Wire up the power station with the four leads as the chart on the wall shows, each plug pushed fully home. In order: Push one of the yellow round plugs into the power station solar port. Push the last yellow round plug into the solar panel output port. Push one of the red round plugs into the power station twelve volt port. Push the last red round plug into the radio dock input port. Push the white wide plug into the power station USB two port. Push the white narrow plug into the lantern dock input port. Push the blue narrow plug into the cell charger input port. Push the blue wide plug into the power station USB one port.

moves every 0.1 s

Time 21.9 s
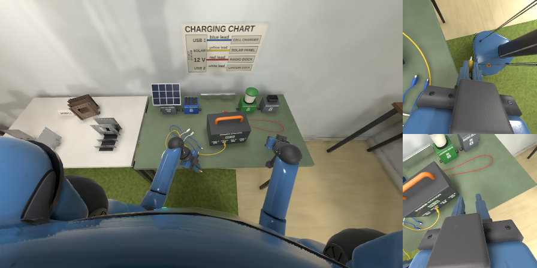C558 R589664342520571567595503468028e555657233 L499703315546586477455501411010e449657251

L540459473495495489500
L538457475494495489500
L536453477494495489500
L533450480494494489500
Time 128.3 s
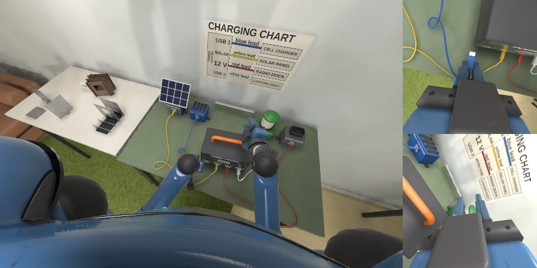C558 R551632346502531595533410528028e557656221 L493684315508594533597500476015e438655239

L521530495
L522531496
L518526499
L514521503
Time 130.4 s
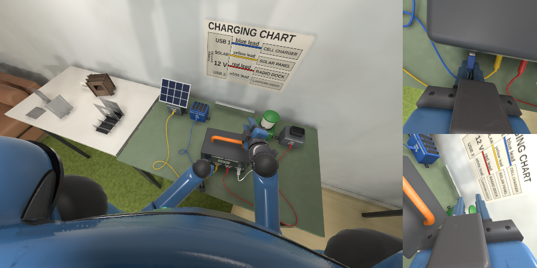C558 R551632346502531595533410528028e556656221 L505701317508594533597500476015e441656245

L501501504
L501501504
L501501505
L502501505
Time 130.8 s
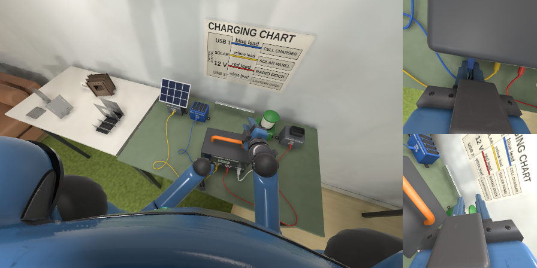C558 R551632346502530595533410528028e557656221 L505701319508594532597500475015e442656246

L502501505
L502501505
L502501506
L502501507
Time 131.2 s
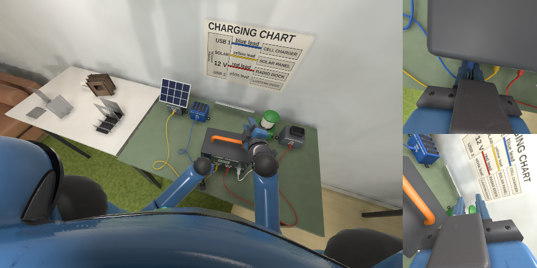C558 R551632346502530595533410528028e557656222 L506701319508594532597500475015e443656247

hold
L502501506
L502501506
L502501506
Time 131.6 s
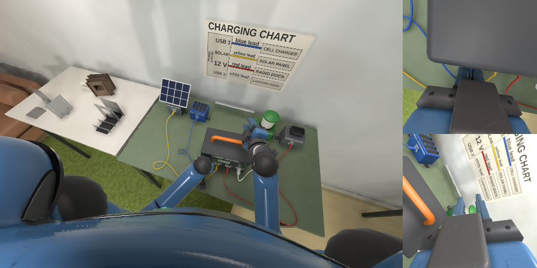C558 R551632346502530595533410528028e557656221 L506701320508594532597500476015e444656247

L502501506
hold
hold
L502501506
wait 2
L500502501501500500500
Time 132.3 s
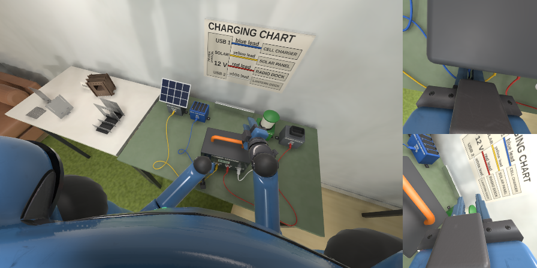C558 R551632346502530595533410528028e557656222 L506701320508595532597500476015e444656247

L501501500501500500514
L501501500501500500513
hold
hold
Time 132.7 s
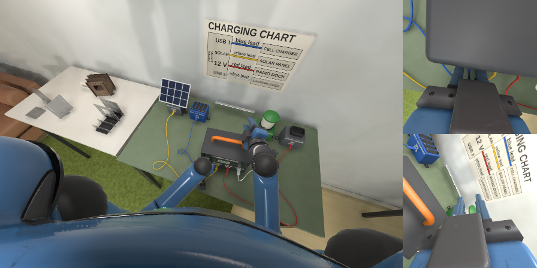C558 R551632346502531595533410528028e557656221 L506701320508594533597501476028e443656246

hold
hold
hold
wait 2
L499496497
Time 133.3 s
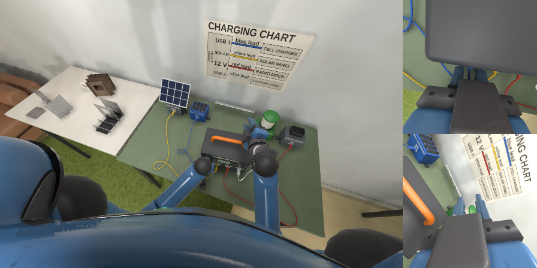C558 R551632346502531595533410528028e556656221 L506701320508594533597501476028e443656246

L498491494
L497485491
R501501500500501501532 L496480489500500499532
R509503499499505506500 L491477491502499499500
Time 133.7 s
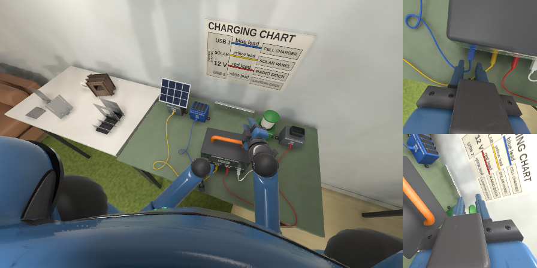C558 R552632346503531595535411528028e556656221 L504693316509594534597500476028e441656244

R518504499499509512500 L483475495505498499500
R526505498499513517500 L470471502507497499500
R531507497499516521500 L458467510509497499500
R534507497499517523500 L453466520511496499500
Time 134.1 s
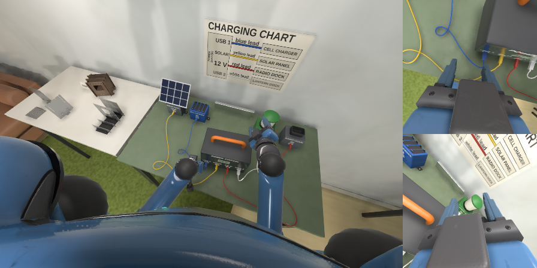C558 R564634345513535593563425519060e555656221 L490679318509589545598500480060e435654236

R534507497499517523500 L452467529512494500500
R533508497499517523500 L455468538512493500500
R533509497499517523500 L458469544512493500500
R532509497499517522500 L460470547513493499500
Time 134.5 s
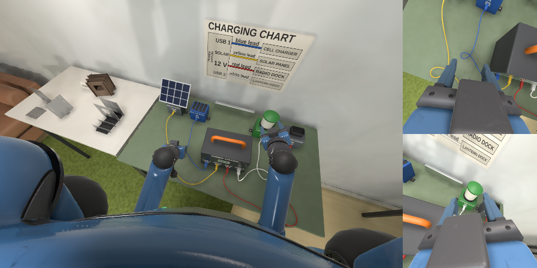C558 R579637344523542588588453500060e554656225 L470664335505580560599502489060e440654231

R530508497499517521500 L461470548513494499500
R529508497499517520500 L461470549513494499500
R529508496499516520500 L461470549513494499500
R526507496499515519500 L464472546512494499500
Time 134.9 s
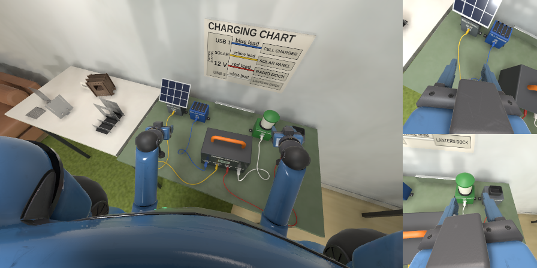C558 R592640342529552581596482477060e555657231 L454651355501567574600500498060e448656242

R524507497500514517500 L468475542511494500500
R519506498500511514500 L474481533509496500500
R513504498500508510500 L481486523507497500500
R506502498500504505500 L490492512
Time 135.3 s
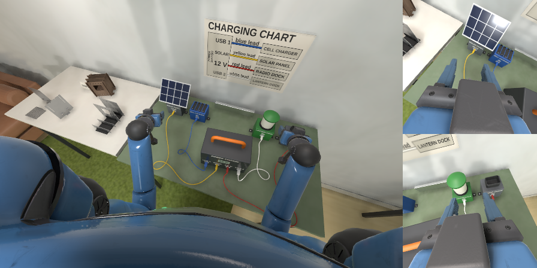C558 R599642341530557576593500463060e556657235 L444643367497558581600500504060e449657254

R502501499 L496498504
hold
hold
R500502500
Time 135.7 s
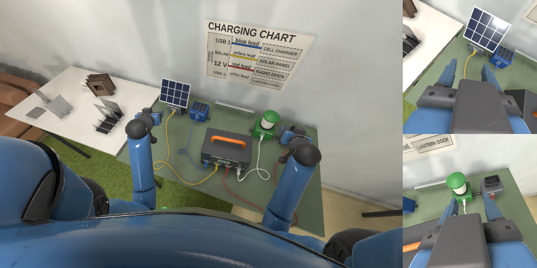C558 R599642341530557576593500463060e556657236 L443642368497558582600500504060e449657255

hold
L501502501
hold
hold
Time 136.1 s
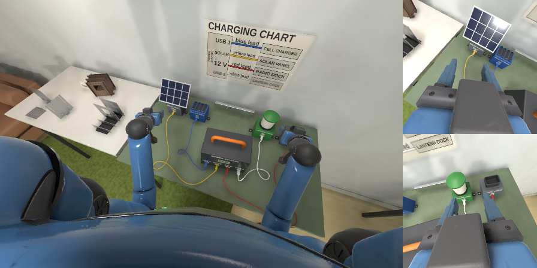C558 R599642341530557576593500463060e556657236 L443643368497558582600500504060e449657255

hold
hold
hold
hold
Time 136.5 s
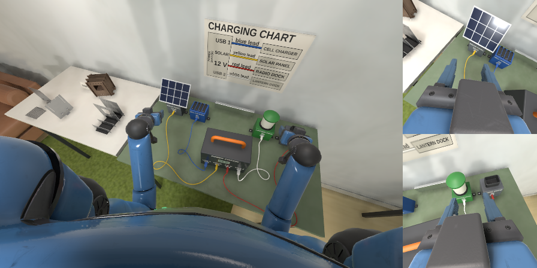C558 R599642341530557576593500463060e556657236 L443642368497558582600500504060e449657255

hold
hold
hold
hold
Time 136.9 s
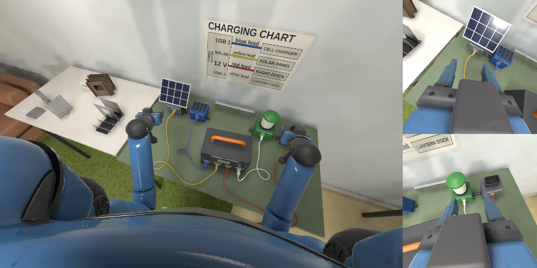C558 R599642341530557576593500463060e556657236 L443642368497558582600500504060e449657255

done
